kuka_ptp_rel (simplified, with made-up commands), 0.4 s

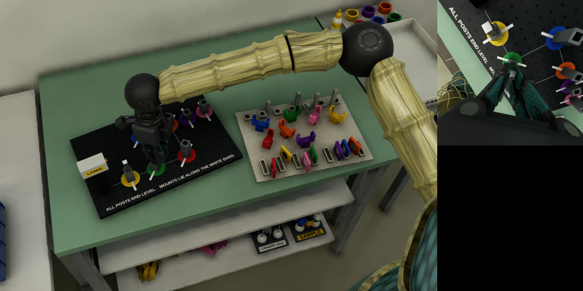R joints 114 7 72 84 116 78 27, 741 185 899, 0 1 -100, 69 -73 -1, 11. Torso joints 461. Camera 82 354 1849, 51 -27 -81, -49 -87 -1

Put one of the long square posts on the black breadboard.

PTP_REL {A1 0.00, A2 0.00, A3 0.02, A4 0.05, A5 0.03, A6 0.01, A7 0.03}
GRIP(21.4)
